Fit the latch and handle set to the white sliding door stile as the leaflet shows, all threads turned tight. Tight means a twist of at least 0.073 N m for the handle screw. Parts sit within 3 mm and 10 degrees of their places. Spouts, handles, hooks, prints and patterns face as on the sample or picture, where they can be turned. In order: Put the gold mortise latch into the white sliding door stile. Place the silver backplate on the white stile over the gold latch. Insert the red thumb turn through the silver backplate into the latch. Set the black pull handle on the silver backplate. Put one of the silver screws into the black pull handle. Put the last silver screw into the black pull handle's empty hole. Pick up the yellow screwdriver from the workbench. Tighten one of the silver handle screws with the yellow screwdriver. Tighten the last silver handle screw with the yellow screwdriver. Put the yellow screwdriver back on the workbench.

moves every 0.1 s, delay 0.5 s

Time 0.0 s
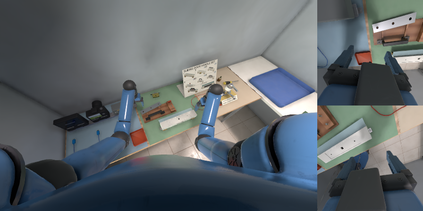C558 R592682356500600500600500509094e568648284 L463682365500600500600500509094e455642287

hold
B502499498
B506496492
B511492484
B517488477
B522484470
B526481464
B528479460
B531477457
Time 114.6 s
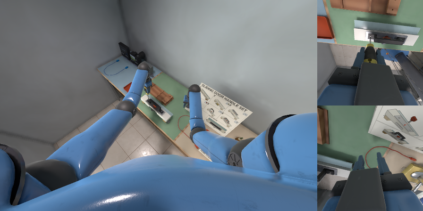C558 R569701372500600500597500476040e562645293 L483675396500600500565500424033e466615318

L488498486500470500500
L496500483500461500500
L506501479500453500500
L516500476500448500500
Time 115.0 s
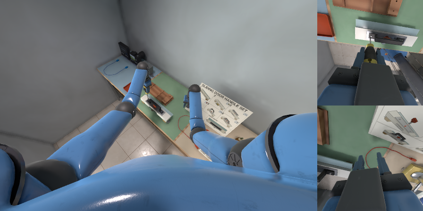C558 R569701371500600499597500476040e562645292 L481673395500600501570500429033e466616316

L522499474500446500500
L526499472499446500500
L528500472499446500500
L528500473500446500500
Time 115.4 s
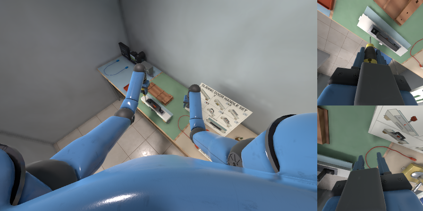C558 R569701372500600500597500476040e562645293 L478672389500600501596500473033e464623312

L528500474500447500500
L528500477500448499500
L528499480500448499500
L527499484500447500500
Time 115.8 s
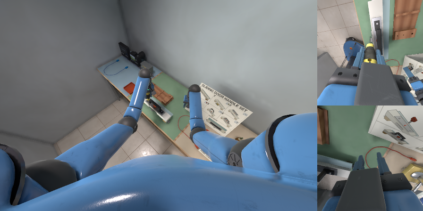C558 R569701372500600500597500476040e562645293 L488672377499600500586501551033e466630303

L526499489500446500500
L524500498500448500500
L521500505500452500500
L515500509500464500500
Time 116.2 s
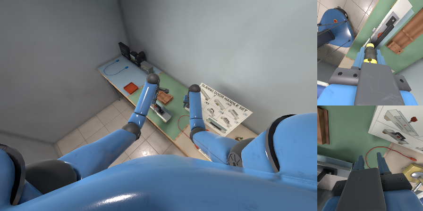C558 R569701372500600500597500476040e562645292 L500672367500600500523500597033e471635296

L508499510500477499500
L503499506500488499500
hold
hold
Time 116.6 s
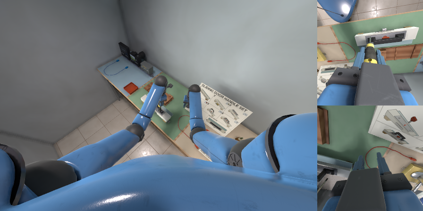C558 R569701372500600500597500476040e562645293 L511672364499600499447500585033e476634295

L500503500501502500500
L500507501500505500500
L500508501500513500500
L500506500500520500500
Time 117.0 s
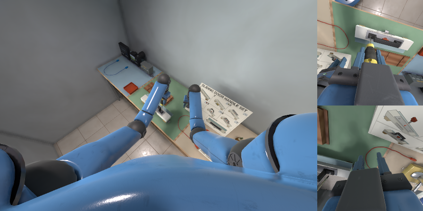C558 R569701372500600500597500476040e562645292 L515672366500600499424501565033e478631298

L500503499500522500500
L500502499500521500500
L500503499500520500500
L500503499500520500500
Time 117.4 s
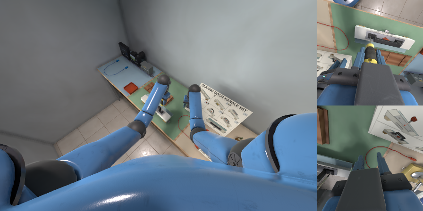C558 R569701372500600500597500476040e562645293 L515674367500600499428501570033e478631298

L500503499500520500500
L500503499500520500500
L500503499500519500500
L500503499500519500500
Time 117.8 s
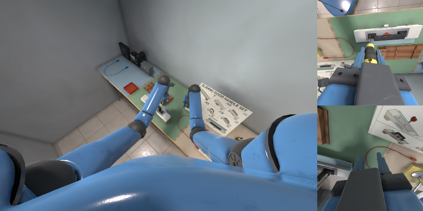C558 R569701372500600500597500476040e562645293 L515674367500600500454501589033e478631298

L499503499500520500500
L499503500500520500500
L499503500500520500500
L500503500500522500500
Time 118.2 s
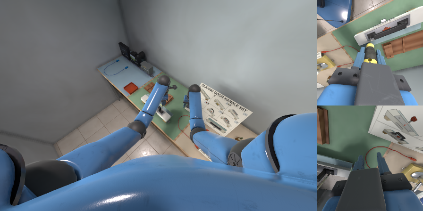C558 R569701372500600500597500476040e562645293 L515674367500600500482500598033e478631298

L499503499500536500500
L499503499501551500500
L499503499501558500500
L499503499500557500500
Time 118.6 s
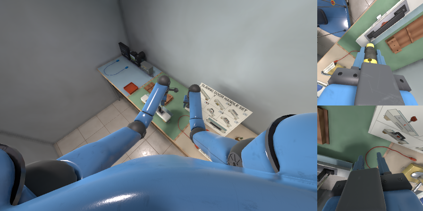C558 R569701372500600500597500476040e562645293 L515674367500600500512500599033e478632298

L499503500500543500500
L499503500500528500500
L499503500500521500500
L499503500500520500500
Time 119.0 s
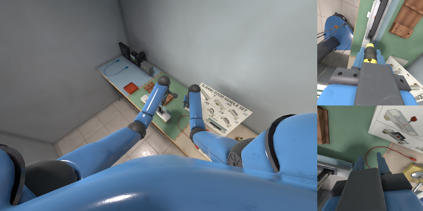C558 R569701372500600500597500476040e562645293 L515674366500600500567500574033e478632297

L499503500501520500500
L499503500501523500500
L499503501500536500500
L498503501500551500500
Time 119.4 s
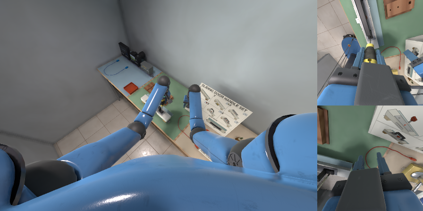C558 R569701372500600500597500476040e562645293 L514674366500600500597500525033e478632297

L498503501500558499500
L498503501500559499500
L499503501501560500500
L500503501501557500500
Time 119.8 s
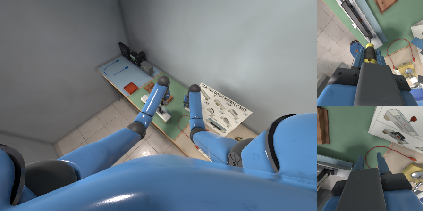C558 R569701372500600500597500476040e562645293 L514675366500600500600500491033e478632297

L500503501500543500500
L500503501500528500500
L500503501500521500500
L500503501500520499500
